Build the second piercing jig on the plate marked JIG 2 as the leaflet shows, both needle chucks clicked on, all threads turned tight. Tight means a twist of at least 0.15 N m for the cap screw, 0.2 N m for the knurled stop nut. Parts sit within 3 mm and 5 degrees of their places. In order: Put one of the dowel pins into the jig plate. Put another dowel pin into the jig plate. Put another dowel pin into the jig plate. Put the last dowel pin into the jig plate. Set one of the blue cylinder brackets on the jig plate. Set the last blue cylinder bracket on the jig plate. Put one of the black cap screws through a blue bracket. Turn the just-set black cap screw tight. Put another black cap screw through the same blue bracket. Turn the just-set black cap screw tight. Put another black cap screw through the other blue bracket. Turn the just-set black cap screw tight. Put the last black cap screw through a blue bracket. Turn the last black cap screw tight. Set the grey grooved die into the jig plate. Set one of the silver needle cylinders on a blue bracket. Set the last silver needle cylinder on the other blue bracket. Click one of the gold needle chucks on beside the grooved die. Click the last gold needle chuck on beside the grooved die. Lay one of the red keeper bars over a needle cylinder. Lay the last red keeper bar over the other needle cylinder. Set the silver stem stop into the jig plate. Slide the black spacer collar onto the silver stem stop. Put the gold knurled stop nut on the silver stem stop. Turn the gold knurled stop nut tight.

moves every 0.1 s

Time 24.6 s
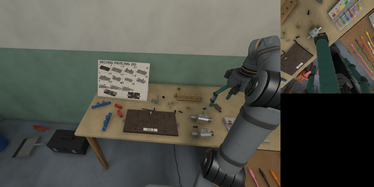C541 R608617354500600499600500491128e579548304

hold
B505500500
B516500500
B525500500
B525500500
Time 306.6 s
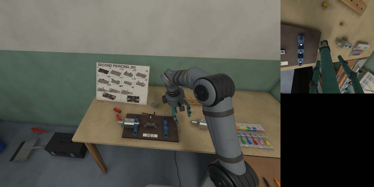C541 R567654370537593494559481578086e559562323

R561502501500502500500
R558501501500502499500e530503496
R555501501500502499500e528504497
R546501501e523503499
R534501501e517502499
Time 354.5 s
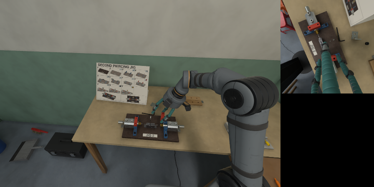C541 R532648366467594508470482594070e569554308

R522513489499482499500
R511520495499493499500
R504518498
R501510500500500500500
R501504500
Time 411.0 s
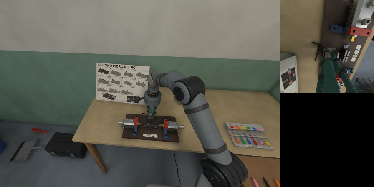C541 R519669383501600500564500423025e544572335

R501499500500553501500
R501499500500553500500
R501499500500552500500
R501499500500552500500e502503498
R501499500500553500500
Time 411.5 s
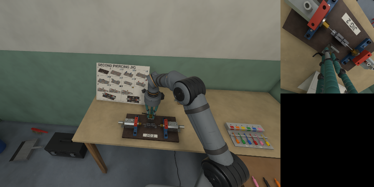C541 R519669383501600500470501405025e544572334

R501499500500553501500
R501499500500552501500
R501499500500549500500
R501499500500532500500
R501499500500513500510
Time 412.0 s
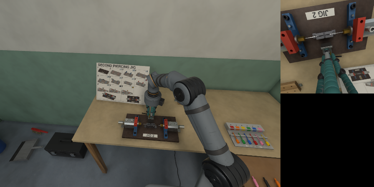C541 R519669383501600500411501454025e544573334

R501499500500504500505
R501499500500498500500
R500500500500479500500
R499500500500458500500
R499500500500449500500
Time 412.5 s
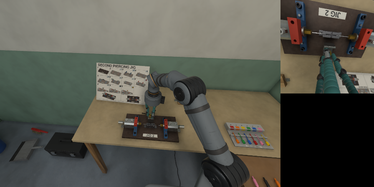C541 R520669384500600501436501423030e544572335

R499500500500448500500
R499500500500448499500
R500500500500448499500e500501499
R501500500500448500500
R501500500500448500500
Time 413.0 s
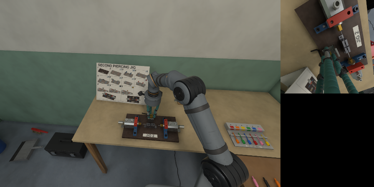C541 R519669384501600500529500404030e544572335

R499500500500448500500
R499500500500448500500
R500500500500448500500
R501500500500448500500
R500500500500448500500
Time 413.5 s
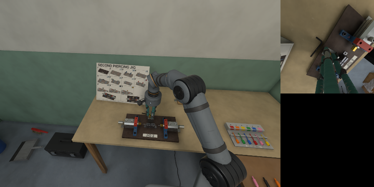C541 R519669384500600500596500473030e544571335

R500500500500448499500
R500500500500448499500e500502499
R500500500500448500500
R500500500500448500500
R500500500500448500500
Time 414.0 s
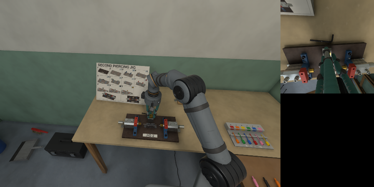C541 R519669383500600500575500566030e543571335

R500500500500448499500
R500500500500448499500
R500500500500448500500
R500500500500448500500
R500500500500448499500
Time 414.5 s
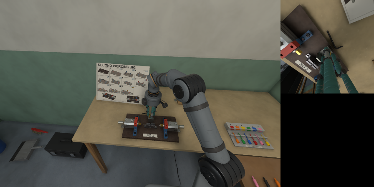C541 R519669383500600500486500599030e543570335

R500500500500448499500
R500500500500448499500
R500500500500448500500e502503499
R500500500500448500500
R501500500500451500500
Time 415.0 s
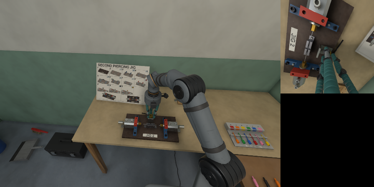C541 R519669384500600500410500543030e543571335

R499500500500466500500
R499500500500484499470
R500500500500493499500
R500500500500497500500
R501500500
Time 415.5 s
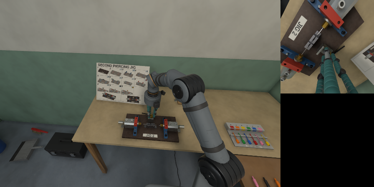C541 R519669383501600500402501519027e543570335

hold
R501500500500500500500
hold
R501500500500504500500
R501500500500522500500
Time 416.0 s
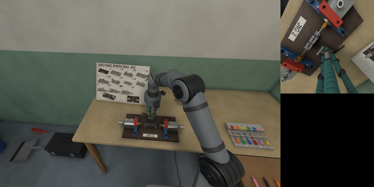C541 R519669383501600500403501525026e543570335

R501500500500542500500
R501500500500551500500
R501500500500553500500
R501500500500553500500
R501500500500553500500e502503499
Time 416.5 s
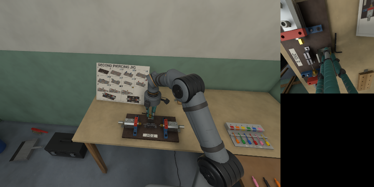C541 R519669383501600500465500594026e543570335

R501500500500553500500
R501500500500553500500
R501500500500553500500
R501499500500553500500
R501499500500552500500
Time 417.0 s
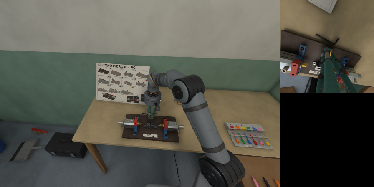C541 R519669383501600500560500580026e543571335

R501499500500552500500
R501499500500553500500e502502499
R501499500500553500500
R501499500501553500500
R501499500501553500500
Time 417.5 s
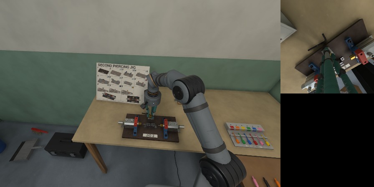C541 R519669383501600500600499492026e543571335

R501499500500552500500
R501499500500553500500
R501499500500554500500e503503498
R500500500500484500500
hold
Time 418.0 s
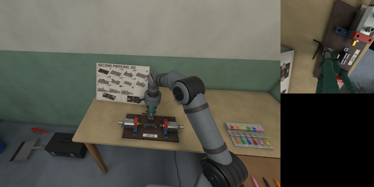C541 R519669384500600500588499453026e544572335

hold
hold
hold
R500500500500504500500
R500500500500510500500
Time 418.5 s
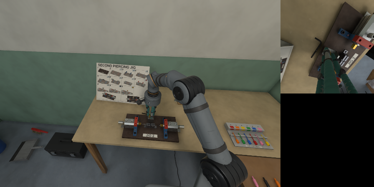C541 R519669383501600500589499454026e544572335

R500500500500514500500
R500500500500514500500
R500500500500514500500
R500500500500514500500
R500500500500512500500
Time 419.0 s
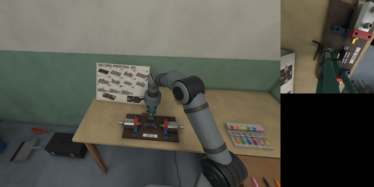C541 R519669383501600500577499436026e544572335

R500500500500497500500
hold
hold
hold
hold
R500500500500499500510
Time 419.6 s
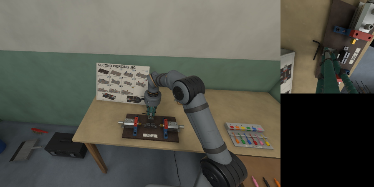C541 R519669383501600500579499439026e543572335

R500500500500499500505
hold
hold
R500497500
R500488500
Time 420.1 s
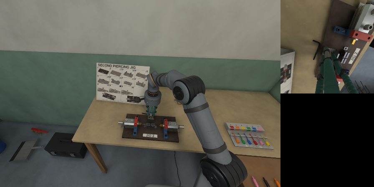C541 R519668383501600500580499440031e544572335

R500480500500501500500
R500475500500503500500
R500476500500507500540
R500482500499514500540
R500487500499520500540
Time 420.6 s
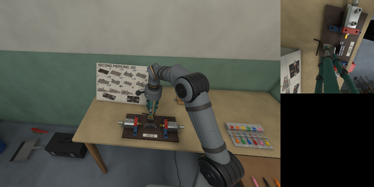C541 R519656384500600499569500428041e544567333

R500488500500522500540
R500488499500522500540
R500488500500522500540
R500488500499521499540
R500488500499521499540
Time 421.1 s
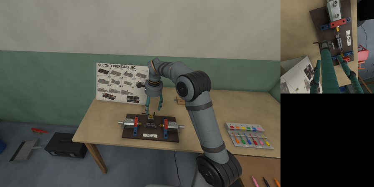C541 R519649383500600499533499406086e544565332

R499488500500521500540
R500487500500521500538
R500487500500522500500
R500488500500521500500
R500488500500521500500
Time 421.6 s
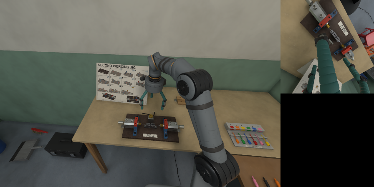C541 R519643383500600500492500400128e544562331

R500488500500521500500
R500488500499521500500e501501500
R500488500499521500500
R500489500500520500500
R500490500500517500500
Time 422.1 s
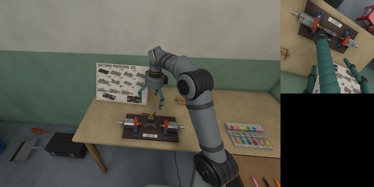C541 R519636384500600500454500411128e545562330

R500493499500513500500
R500496500500507500500
R500498500500503500500
hold
hold
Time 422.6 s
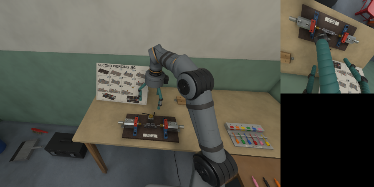C541 R519634383499600500445500416128e544561330

hold
hold
hold
hold
hold
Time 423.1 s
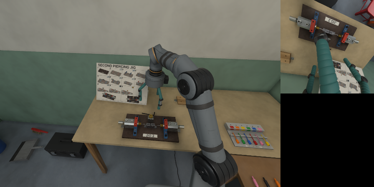C541 R519634383499600500445500416128e544561330

hold
hold
hold
hold
hold
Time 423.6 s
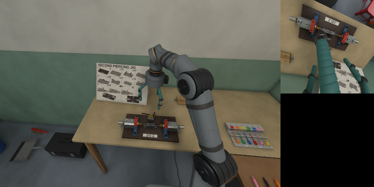C541 R519634383499600500445500416128e544561330

done
